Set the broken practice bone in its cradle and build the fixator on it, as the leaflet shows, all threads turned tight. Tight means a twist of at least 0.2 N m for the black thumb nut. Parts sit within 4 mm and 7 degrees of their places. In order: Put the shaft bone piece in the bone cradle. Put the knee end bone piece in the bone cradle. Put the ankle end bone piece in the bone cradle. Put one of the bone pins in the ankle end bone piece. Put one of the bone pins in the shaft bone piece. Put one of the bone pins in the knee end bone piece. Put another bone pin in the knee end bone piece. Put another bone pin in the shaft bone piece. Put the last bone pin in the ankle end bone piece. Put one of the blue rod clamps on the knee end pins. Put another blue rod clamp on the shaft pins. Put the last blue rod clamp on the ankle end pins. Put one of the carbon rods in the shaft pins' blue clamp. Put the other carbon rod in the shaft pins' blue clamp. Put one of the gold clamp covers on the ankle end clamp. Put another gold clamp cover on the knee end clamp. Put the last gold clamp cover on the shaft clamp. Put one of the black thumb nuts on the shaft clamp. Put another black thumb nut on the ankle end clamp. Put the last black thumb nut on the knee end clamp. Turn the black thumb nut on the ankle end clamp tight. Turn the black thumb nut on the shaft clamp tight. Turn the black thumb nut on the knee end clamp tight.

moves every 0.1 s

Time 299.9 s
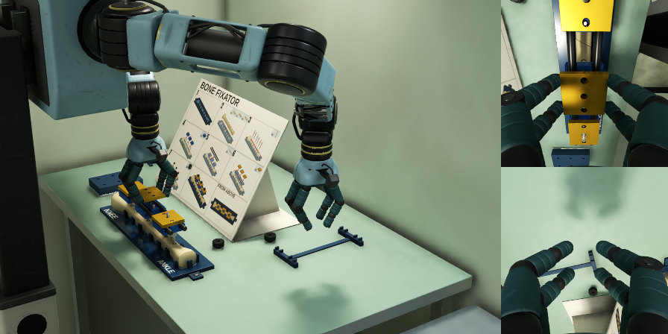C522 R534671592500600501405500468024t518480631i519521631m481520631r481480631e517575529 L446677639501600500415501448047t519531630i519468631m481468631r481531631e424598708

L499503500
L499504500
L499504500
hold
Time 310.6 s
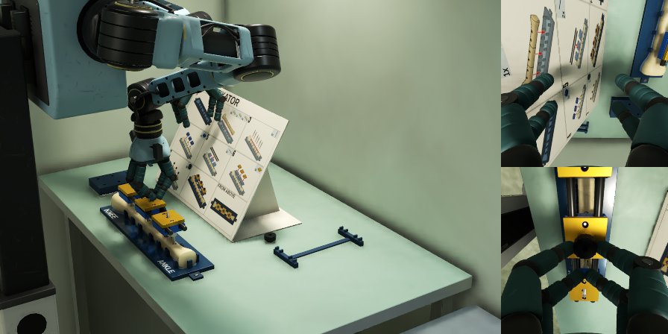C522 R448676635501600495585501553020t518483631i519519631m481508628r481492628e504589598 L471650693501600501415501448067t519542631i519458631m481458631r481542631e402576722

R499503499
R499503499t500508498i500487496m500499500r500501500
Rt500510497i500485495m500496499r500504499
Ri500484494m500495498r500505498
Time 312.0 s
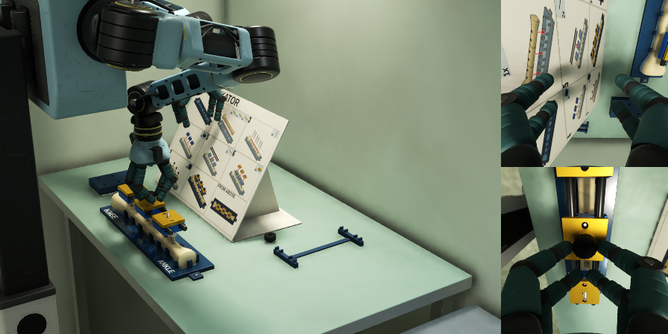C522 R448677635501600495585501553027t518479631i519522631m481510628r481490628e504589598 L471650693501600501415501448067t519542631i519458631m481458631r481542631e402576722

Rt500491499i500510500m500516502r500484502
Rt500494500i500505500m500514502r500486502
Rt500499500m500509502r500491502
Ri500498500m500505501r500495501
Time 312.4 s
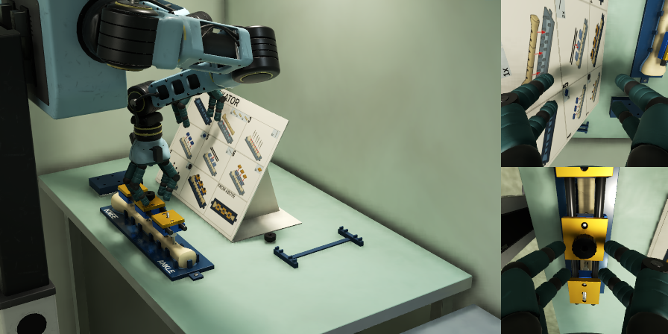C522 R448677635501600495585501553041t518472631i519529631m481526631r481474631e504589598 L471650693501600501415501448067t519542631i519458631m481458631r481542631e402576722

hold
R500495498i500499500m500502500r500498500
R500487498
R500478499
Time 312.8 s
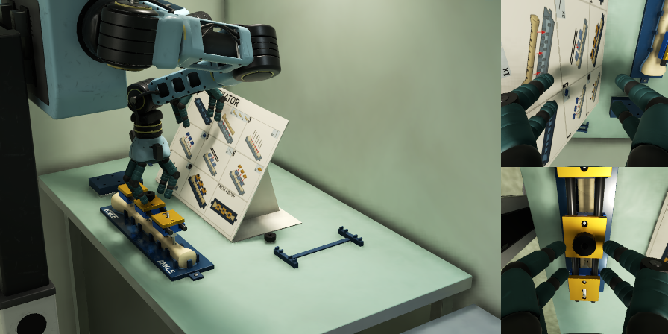C522 R448675635501600496585501553040t518472631i519528631m481528631r481472631e504589598 L471651693501600501415501448067t519542631i519458631m481458631r481542631e402576722

R500470498
R503462491500504500500
R507455479499509499500
R514459463497516499500
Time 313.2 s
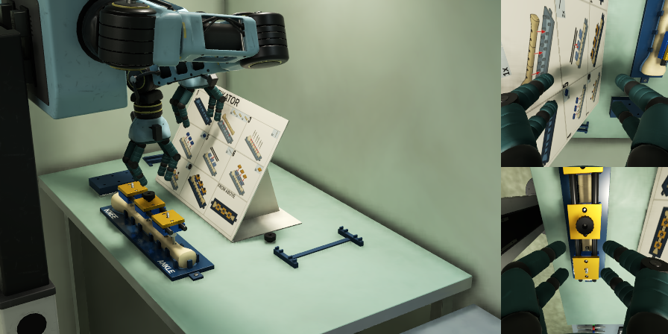C522 R449662632501600495588501548040t518472631i519528631m481528631r481472631e508582595 L471651693501600500415501448067t519542631i519458631m481458631r481542631e402576722

R521469449496523498500
R526483441494530498500
R530492437493534498500
R531498439492537499500
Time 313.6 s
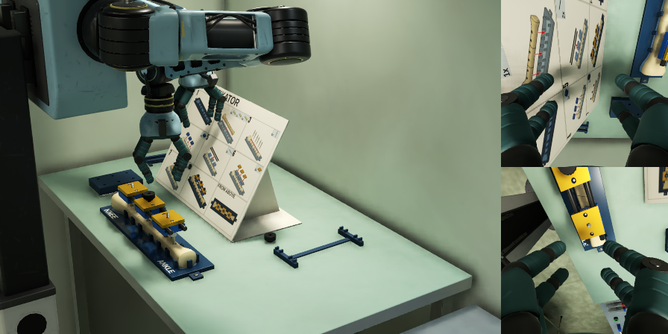C522 R458656613500599489599501516040t518472631i519528631m481528631r481472631e517577581 L471650693501600500415501448067t519542631i519458631m481458631r481542631e402576722

R532500443492538499500
R533500451492539500500
R533500458492539500500
R533500466492539501500
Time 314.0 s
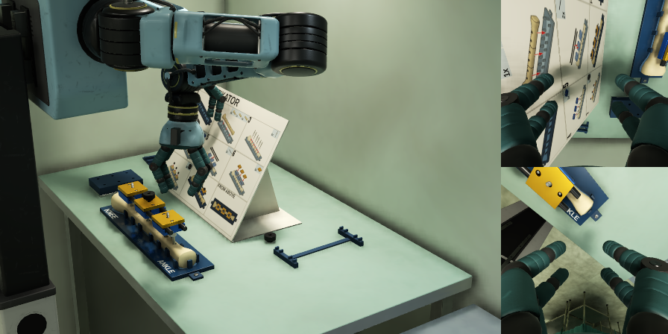C522 R469656597493598483596501472040t518472631i519528631m481528631r481472631e522576558 L471650693501600500415501448067t519542631i519458631m481458631r481542631e402576722

R533501473492539502500
R532502481493539503500e494495452
R532503489493538504500
R532506498494538504500
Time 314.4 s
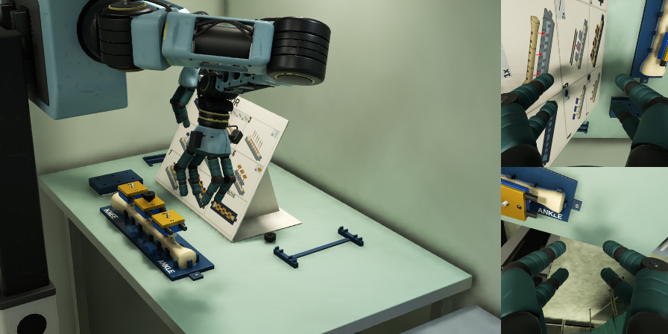C522 R480656591481596480574501433040t518472631i519528631m481528631r481472631e521574540 L471650693501600501415501448067t519542631i519458631m481458631r481542631e402576722

R532510506495538505500
R532515514495538505500
R531520520496538505500
R531525529497538505500
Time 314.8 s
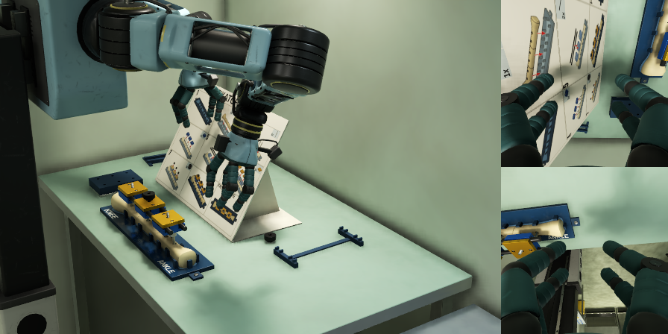C522 R490662596467593486538500408040t518472631i519528631m481528631r481472631e519576535 L471650693501600501415501448067t519542631i519458631m481458631r481542631e402576722

R530530536498538506500
R529534542499537506500
R527537547500536506500
R525539550501534505500e500526536
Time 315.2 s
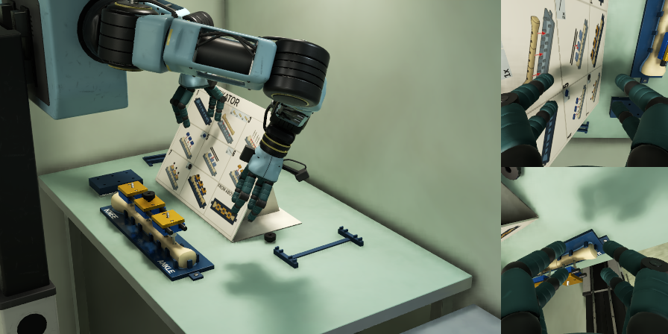C522 R500673611457590501496499400040t518472631i519528631m481528631r481472631e520584542 L471650693501600501415501448067t519542631i519458631m481458631r481542631e402576722

R523540552501532504500
R520539552502529503500
R518537550502526503500
R514533544502521502500
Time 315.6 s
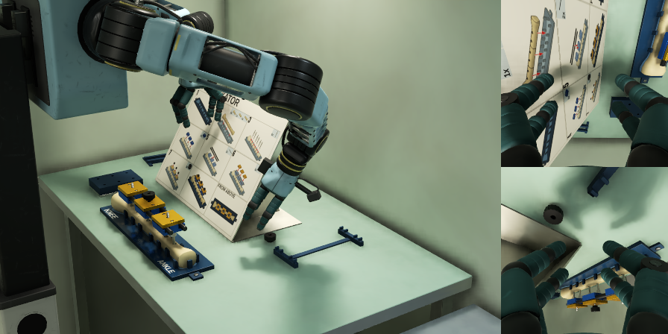C522 R508686628454588516464498407040t518472631i519528631m481528631r481472631e519593555 L471650693501600501415501448067t519542631i519458631m481458631r481542631e402576722

R511527537502517502500
R506518525502511501500
R502510513
R499503505501502499500
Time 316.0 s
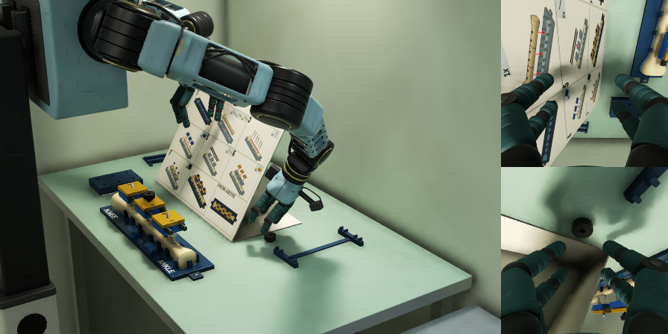C522 R510692636455586523453499412040t518472631i519528631m481528631r481472631e515600564 L471650693501600501415501448067t519542631i519458631m481458631r481542631e402576722

L499499498
hold
hold
hold
R500503499501500500500
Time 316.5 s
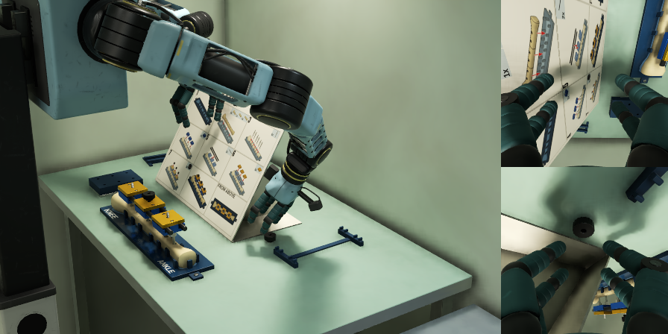C522 R510692637456587523453499412040t518472631i519528631m481528631r481472631e515600564 L471650693501600501415501448067t519542631i519458631m481458631r481542631e402576722

R501507499
R501512499
R500513499
R500513499
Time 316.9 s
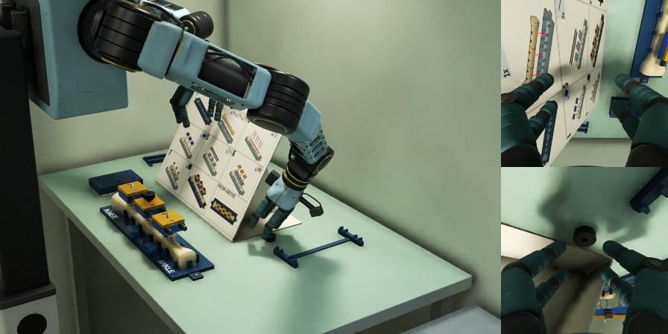C522 R511696637456586524453500412040t518472631i519528631m481528631r481472631e514602565 L471650693501600501415501448067t519542631i519458631m481458631r481542631e402576722

R499512499
R499509499
R499506499
R499503499
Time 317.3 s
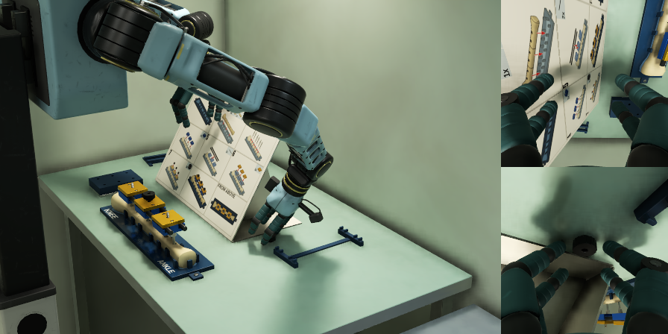C522 R511699637456586524453500412040t518472631i519528631m481528631r481472631e512605566 L471650693501600501415501448067t519542631i519458631m481458631r481542631e402576722

hold
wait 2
Rt500512500i500488500m500488500r500512500
hold
Rt500504500i500497500m500497500r500503500
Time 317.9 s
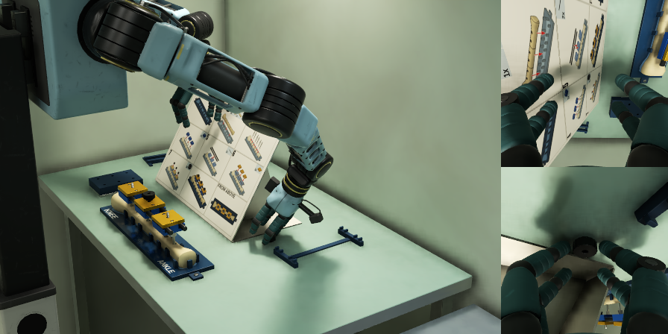C522 R511699637456586524453500412025t518480632i519521631m481521631r481479631e512605567 L471650693501600501415501448067t519542631i519458631m481458631r481542631e402576722

Rt500508497i500488496m500488496r500512496
Rt500513494i500479491m500481492r500519492
Rt500514495
R499497499t500511497i500483495m500490497r500510497
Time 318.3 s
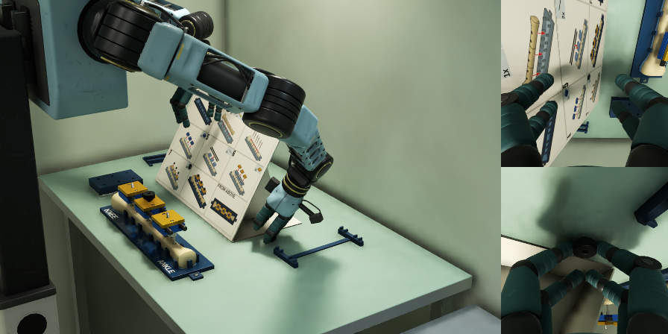C522 R511699636456586524453500412020t518483630i519518630m481506626r481494626e512605567 L471650693501600501415501448067t519542631i519458631m481458631r481542631e402576722

R499492499t500509498i500484495m500498500r500502500
R498482496500499499500i500485495m500499500r500501500
R497469491500496499500t500508497i500486495m500500501r500501500
R494458480500490500500t500507498i500488496m500501501r500499501
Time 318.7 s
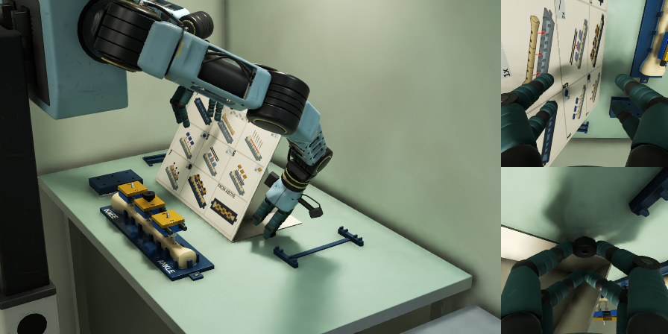C522 R510695636456587523454500411020t518482631i519519631m481507627r481493627e515601564 L471650693501600501415501448067t519542631i519458631m481458631r481542631e402576722

R490453466500483501500i500487495
R484454454500475501500t500508497m500499499r500501499
R477457447500469501500t500509497i500486495m500498499
R471462447500464501500r500502499
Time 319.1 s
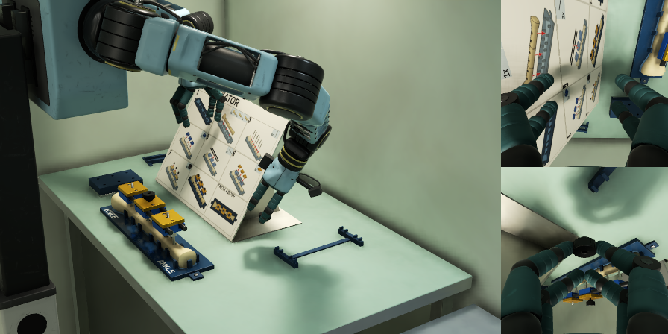C522 R506680623452587513476501403020t518482631i519518631m481507627r481493627e519591552 L471650693501600501415501448067t519542631i519458631m481458631r481542631e402576722

R465466451500461501500i500484495m500497499r500503499e505476481
R460471458499459501500t500510497i500484494e504480492
R455477467499458501500
R450485476499458501500
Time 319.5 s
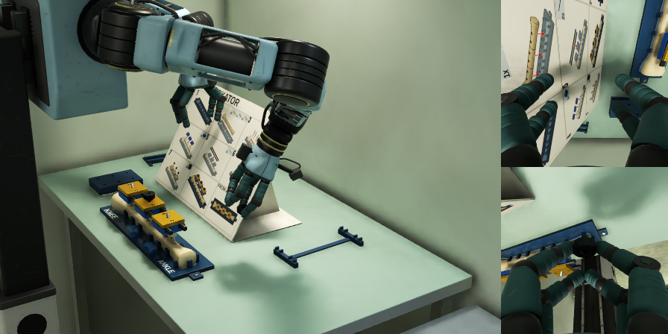C522 R493669608452587491520501402020t518482631i519518631m481507627r481493627e521584546 L471650693500600501415501448067t519542631i519458631m481458631r481542631e402576722

R445491486499459501500
R442496495499460501500t500508497i500486495m500499499r500501499
R441498504499462501500
R442499510500465500500t500505498i500491497m500504501r500496501
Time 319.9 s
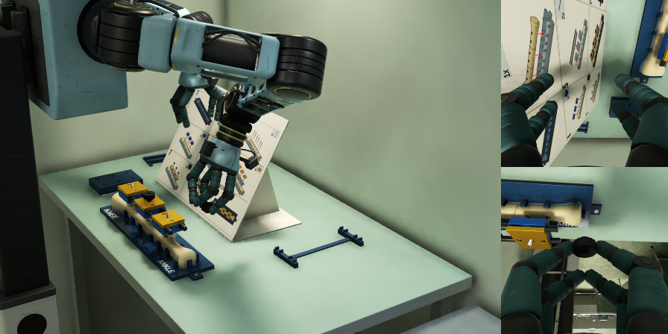C522 R475667605461587469562500422020t518482631i519518631m481507627r481493627e521585558 L471650693500600501415501448067t519542631i519458631m481458631r481542631e402576722

R443500515500468500500t500503499i500494498m500507502r500493502
R450503517500473500500t500504499i500493498m500505502r500495502
R459508516500479501500t500506499i500491497m500501501r500499501
R472509512500486501500t500508498i500488496m500496499r500504499
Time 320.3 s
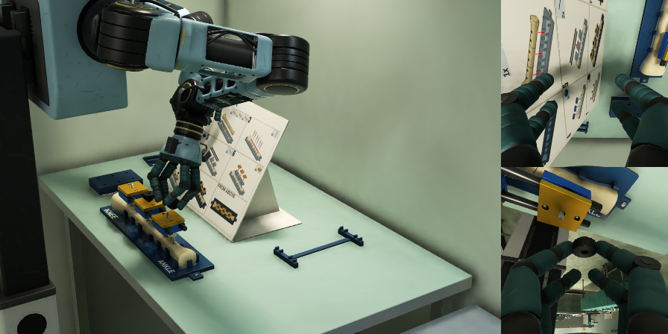C522 R459668610473586457585500447021t518482631i519519631m481512629r481488629e515590578 L471650693501600501415501448067t519542631i519458631m481458631r481542631e402576722

R484507506501492501500t500508497i500487495m500495498r500505498
R494503501501497500500t500509497i500485495m500494498r500506498
Rt500506498i500490496m500501500r500499500
Rt500505498i500491497m500503501r500497501
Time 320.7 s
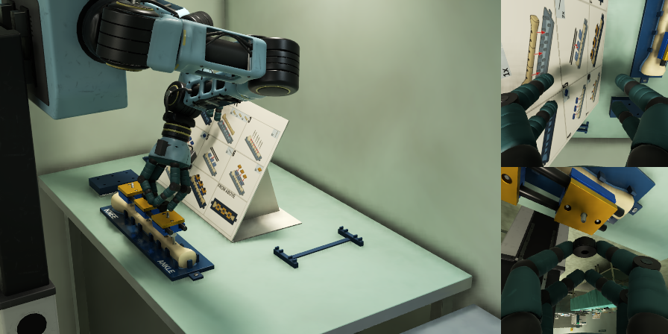C522 R455670612476587456588500453020t518482631i519519631m481507627r481493627e513591583 L471650693501600501415501448067t519542631i519458631m481458631r481542631e402576722

hold
R500500500t500505499m500503501r500497501
R502502504m500501500r500499500
R503503508499500500500t500506498i500489496m500499499r500501499
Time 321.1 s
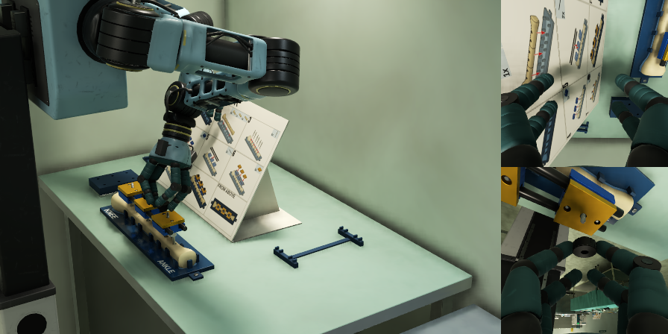C522 R455670612476587456588500453021t518482631i519519631m481511628r481489628e513592583 L471650693501600501415501448067t519542631i519458631m481458631r481542631e402576722

R504504510r500502500
R504505509m500499500r500501500
R503505505r500501500
R501504502500500499500t500507498m500499500
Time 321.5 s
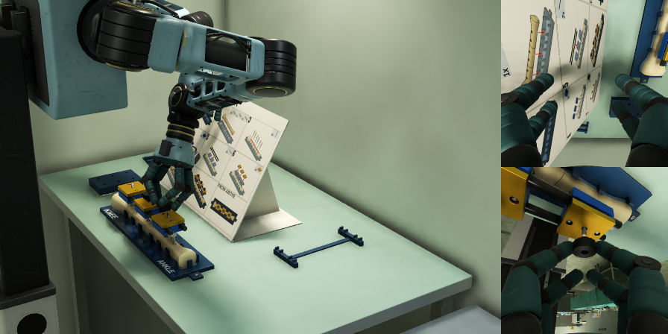C522 R457672616476586455588500453020t518482631i519518631m481510628r481491628e511593585 L471650693501600501415501448067t519542631i519458631m481458631r481542631e402576722

R500504500
R499504499
R499504498500500500500
R499503498
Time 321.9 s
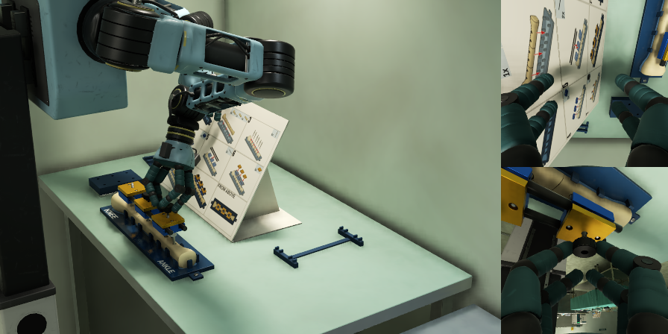C522 R457673616477586455588499453020t518482631i519518631m481509628r481491628e511593585 L471650693501600501415501448067t519542631i519458631m481458631r481542631e402576722

R500503498
R500503499
R500503499
R500503499
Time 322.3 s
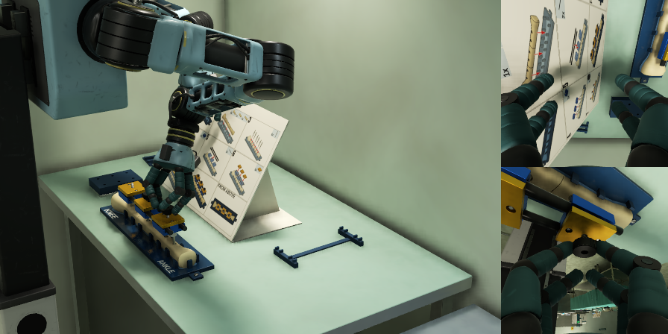C522 R457675616476586455588499453020t518482631i519518631m481509628r481491628e510594585 L471650693501600501415501448067t519542631i519458631m481458631r481542631e402576722

hold
hold
hold
Rt500505499i500492498 Lt500495500i500506500m500506500r500494500
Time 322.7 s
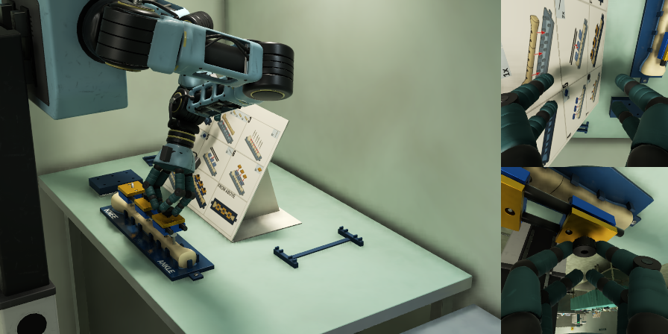C522 R457675616476586455588499453020t518482631i519518631m481509628r481491628e510594586 L471650693501600501415501448067t519542631i519458631m481458631r481542631e402576722

Rt500502499i500497499 Lt500489500i500512500m500512500r500488500
Rt500499500i500501500m500501500r500499500 Lt500489500i500512500m500512500r500488500
Rt500497500i500503500m500503500r500497500 Lt500498500i500504500m500504500r500496500
Rt500495500i500505500m500506501r500494501 Lt500489498i500517497m500517497r500483497
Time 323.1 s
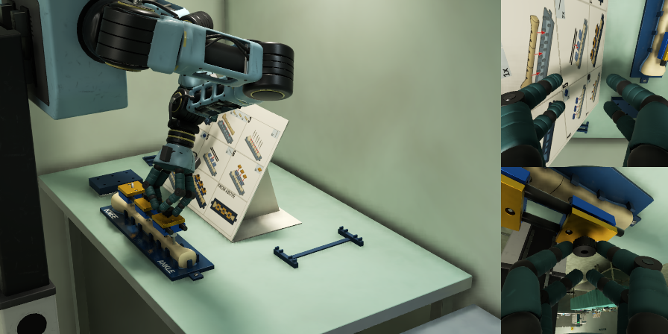C522 R457675616476586455588499453024t518480631i519520631m481510628r481490628e510594586 L471650693501600501415501448047t519532631i519468631m481468631r481532631e402576722

Rt500491500i500509500m500513502r500487502 Lt500495499i500506499m500506499r500494499
Rt500494500i500506500m500514502r500487502 Lt500485496i500520495m500520495r500480495
Rm500512502r500488502 Lt500502501i500496501m500496501r500504501
hold
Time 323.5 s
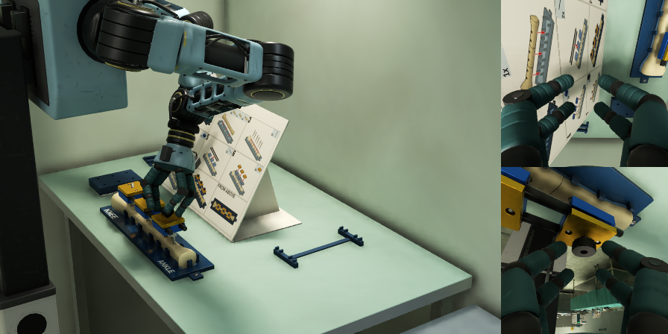C522 R457675616476586455588499453038t518473631i519527631m481523630r481478630e510594585 L471650693501600501415501448024t519522629i519482628m481482629r481519629e402576722

Rm500504501
hold
hold
R499499499 L498499497
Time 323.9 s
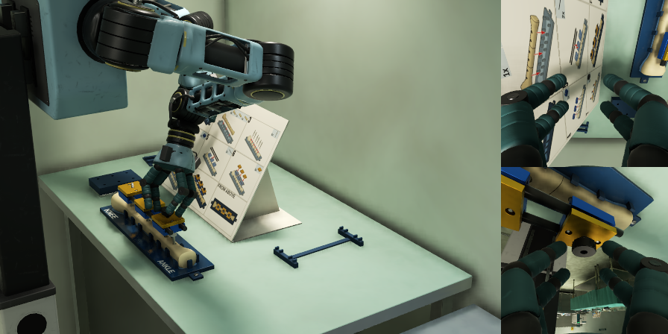C522 R457675616476586455588499453038t518473631i519527631m481526631r481474631e510594585 L471650693501600501415501448040t519528631i519472631m481472631r481528631e402576722

R500493499 L491496491500499500500
R500485499 L482492482500498501500
R500475499 L472486470501496501500
R502469498 L467479463501494501500
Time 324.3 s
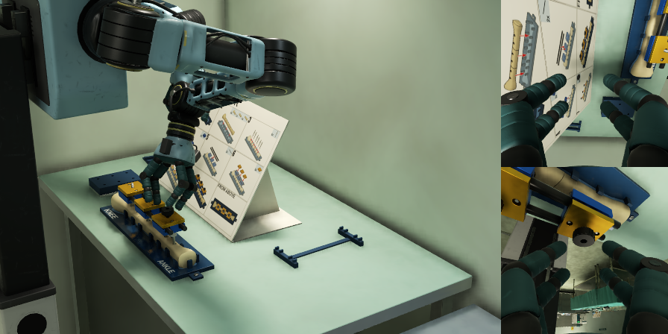C522 R457670616476586455588499453038t518473631i519527631m481526631r481474631e511592585 L465648687500600501416501446040t519528631i519472631m481472631r481528631e400576722

R515469497503500498500 L476468465502491502500e500487501
R532473494507500497500 L494460476502488502500
R549483493510500495500 L519461495502488503500
R561491492512500494500 L537468512502490503500
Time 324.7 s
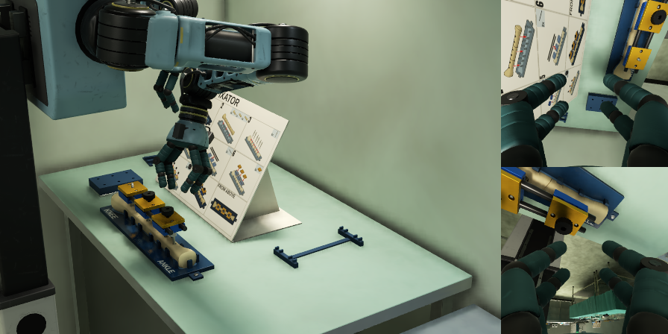C522 R468662615480590462588500452038t518473631i519527631m481526631r481474631e517585578 L463636681498600503423501436040t519528631i519472631m481472631r481528631e401571722

R566497491513500493500e516478455 L542477520501493502500
R567499491513500493500e513479453 L535484520501495501500
R566499491514500493500 L521490513
R565499491514500492500 L509495506
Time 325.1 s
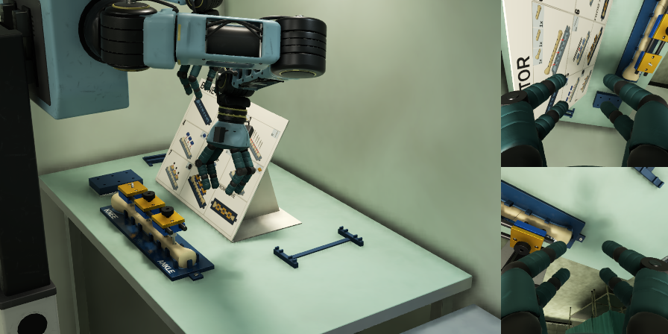C522 R491662613487596477588501452038t518473631i519527631m481526631r481474631e522578562 L475631687496600504427500431040t519528631i519472631m481472631r481528631e409569721

R565500491514500492500
R565503491513500492500
R562511491512500493500
R556518492511499493500
